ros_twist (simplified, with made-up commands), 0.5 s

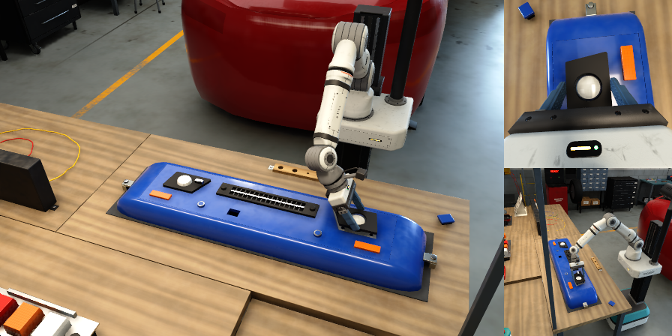R 660 133 108, -1 55 -83, 100 1 0, 79. Base. Camera 1667 212 1060, -73 -30 -62, -36 93 -2

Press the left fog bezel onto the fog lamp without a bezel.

twist: {linear: {x: 0.001, y: -0.064, z: 0.034}, angular: {x: 0.00, y: 0.00, z: 0.00}}
gripper: {position: 0.066}
cmd_vel: {linear: {x: 0.000, y: 0.000}, angular: {z: 0.000}}
